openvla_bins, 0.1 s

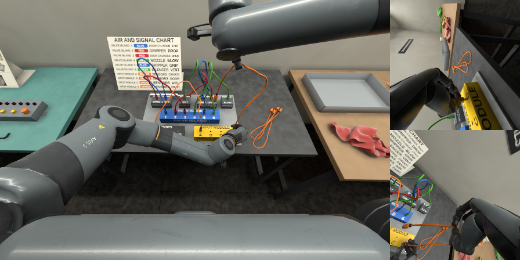R 137 -200 469, 33 58 74, 27 -81 51, 0, tips 18 36 108, 24 52 110, 6 45 63, -14 43 56. L 181 11 735, -10 -26 96, -98 21 -4, 3, tips 16 -36 123, 24 -52 124, 6 -58 125, -13 -50 121. Base. Head 0 57. Camera 713, 0 -54 -84

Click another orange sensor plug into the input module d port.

128 128 128 128 128 128 0 128 128 128 128 128 128 128 128 128 128 128 128 127 127 128 128 133 127 0 128 128 128 128 128 128 128 128 128 128 128 128 128 128 128 128 128
